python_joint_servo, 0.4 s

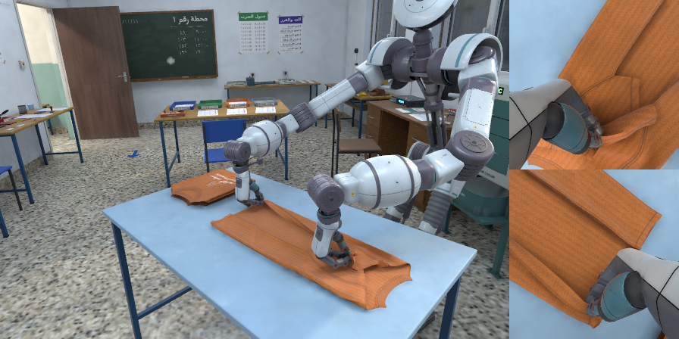R joints 78 18 -57 50 55 -98 10, 775 -181 43, -73 -19 -66, 64 16 -75, 0, tips 21 51 154, 30 67 156, 4 60 153. L joints 76 31 -56 56 61 -97 11, 752 313 47, -74 9 -66, -66 8 75, 0, tips 20 -50 154, 30 -65 156, 4 -61 154. Torso joints 504. Base. Camera 1405 997 666, -43 -83 -34, -88 47 -4
right.servo_j([1.365, 0.320, -0.994, 0.879, 0.968, -1.707, 0.175])
right.gripper.move(0.000)
right.move_thumb(0.021, 0.051, 0.154)
right.move_index(0.030, 0.067, 0.156)
right.move_middle(0.004, 0.060, 0.153)
left.servo_j([1.330, 0.536, -0.983, 0.979, 1.059, -1.690, 0.196])
left.gripper.move(0.000)
left.move_thumb(0.020, -0.050, 0.154)
left.move_index(0.030, -0.065, 0.156)
left.move_middle(0.004, -0.061, 0.154)
torso.move(0.504)
base.move(0.000, 0.000, 0.000)

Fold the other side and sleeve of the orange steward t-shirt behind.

right.servo_j([1.402, 0.265, -0.999, 0.760, 0.956, -1.678, 0.127])
right.move_thumb(0.026, 0.092, 0.134)
right.move_index(0.028, 0.037, 0.142)
right.move_middle(0.007, 0.049, 0.147)
left.servo_j([1.356, 0.503, -0.987, 0.897, 1.049, -1.676, 0.155])
left.move_thumb(0.027, -0.090, 0.133)
left.move_index(0.029, -0.036, 0.141)
left.move_middle(0.007, -0.050, 0.147)
